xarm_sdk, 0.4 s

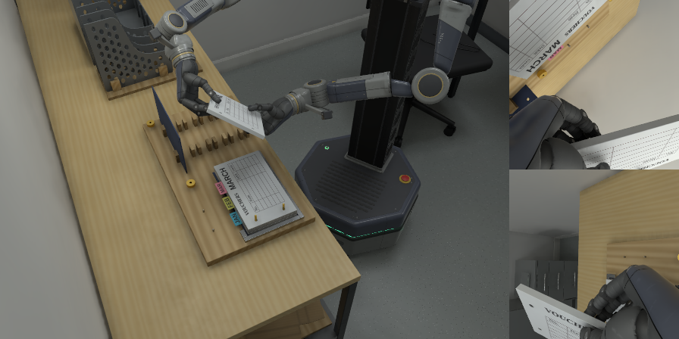R 664 -183 1073, 5 99 -9, 71 -10 -70, 4, tips 15 37 124, 20 56 125, 4 56 126, -12 53 122, -27 52 108. L 584 -137 995, 65 -39 65, -64 17 75, 18, tips 15 -30 124, 21 -64 125, 4 -63 125, -13 -61 122, -27 -65 109. Base. Camera 1349 390 1843, -54 -37 -75, -53 85 -3
right.set_servo_cartesian([663.9, -183.4, 1073.0, -97.7, -45.0, 2.4])
right.set_gripper_position(35)
right.move_thumb(14.8, 36.5, 124.1)
right.move_index(20.3, 55.5, 125.4)
right.move_middle(3.9, 55.5, 125.7)
right.move_ring(-12.5, 53.3, 121.5)
right.move_little(-27.3, 51.6, 108.1)
left.set_servo_cartesian([584.3, -136.9, 995.2, 49.1, -8.0, 66.1])
left.set_gripper_position(162)
left.move_thumb(14.7, -30.1, 124.2)
left.move_index(21.3, -64.1, 125.1)
left.move_middle(4.1, -62.5, 125.3)
left.move_ring(-12.6, -61.5, 121.8)
left.move_little(-27.4, -64.6, 109.1)
base.move(0.0, 0.0, 0.0)

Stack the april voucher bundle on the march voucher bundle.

right.set_servo_cartesian([663.7, -183.3, 1073.5, -97.4, -44.9, 2.2])
right.set_gripper_position(0)
right.move_thumb(15.8, 56.6, 116.1)
right.move_index(20.1, 43.6, 120.4)
right.move_middle(4.0, 53.4, 125.0)
right.move_ring(-12.5, 50.5, 120.1)
right.move_little(-27.4, 51.1, 107.9)
left.set_servo_cartesian([586.8, -137.8, 998.1, 49.2, -8.1, 66.1])
left.set_gripper_position(52)
left.move_thumb(14.8, -35.1, 124.2)
left.move_index(21.3, -57.6, 125.1)
left.move_middle(4.1, -54.5, 125.3)
left.move_ring(-12.6, -52.0, 121.9)
left.move_little(-27.5, -56.5, 109.1)
base.move(0.1, 0.1, 0.0)
